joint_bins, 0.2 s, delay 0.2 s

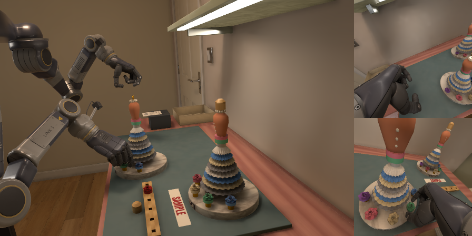R joints 55 20 -117 119 -23 -96 99, 366 -39 897, 19 28 -94, 84 -54 1, 18, tips 15 24 124, 15 69 125, 7 44 65, -10 41 57, -22 41 51. L joints 75 57 -56 125 70 -93 38, 408 235 1102, 0 -34 -94, -100 0 0, 22, tips 17 -21 107, 17 -72 108, 6 -44 74, -10 -40 66, -21 -39 60. Torso joints 630. Base. Camera 422 -805 1245, 16 95 -27, 98 -19 -7

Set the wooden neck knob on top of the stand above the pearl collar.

126 127 134 138 130 121 119 52 128 128 128 128 128 128 128 127 129 128 128 128 129 127 131 128 128 128 128 128 128 128 58 128 128 128 128 128 128 128 128 128 128 128 128 128 128 128 128 128 128 128
